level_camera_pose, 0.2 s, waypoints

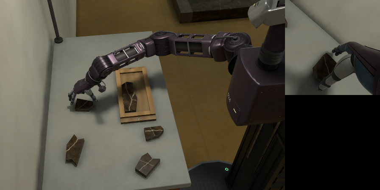R -242 994 882, 0 100 0, -100 0 -7, 81, tips 12 -10 103, 20 89 104, 5 89 106, -8 34 55, -18 33 50. Base. Camera 1034, 0 74 68, 100 0 0
R440748471500600500400500493081t500500500i500500500m500500500r500500500l500500500 B500500500

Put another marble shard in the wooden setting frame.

R440749471500600500400500493081t500502501i500497501m500498500r500500499
